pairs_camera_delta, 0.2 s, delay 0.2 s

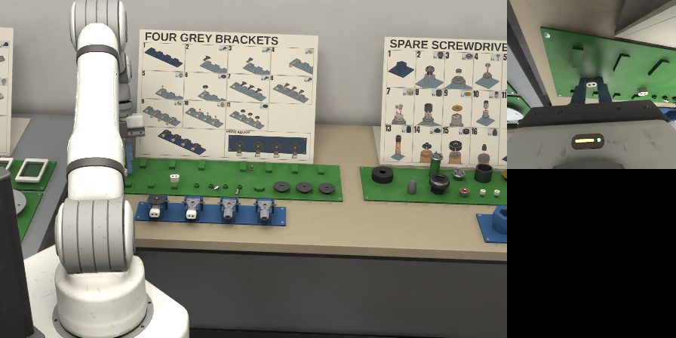R -297 -1 1922, 6 98 21, 98 -10 19, 20. Base. Camera 1024, 2 -85 -52

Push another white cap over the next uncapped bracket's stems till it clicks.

position x=+1 y=-9 z=-6 rotation rx=+1.6 ry=-1.9 rz=+0.3 grip=-8 | base forward=+0 left=+0 turn_left=+0.0
